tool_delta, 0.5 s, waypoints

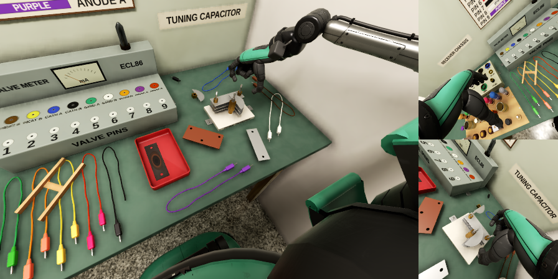R 131 337 450, -1 100 -2, -76 0 65, 39, tips 15 9 118, 15 82 115, 6 44 75, -10 40 66, -21 39 59. L -454 190 -25, 0 100 0, 46 0 -89, 96, tips 15 12 123, 21 -106 124, 4 -106 125, -13 -107 122, -28 -104 102. Base. Head -28 47. Camera 1261, 6 81 58, 100 -7 0

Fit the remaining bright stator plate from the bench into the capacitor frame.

R569404555504508428489t501509488i501495493m501500500r500500501l500500500 B500500500
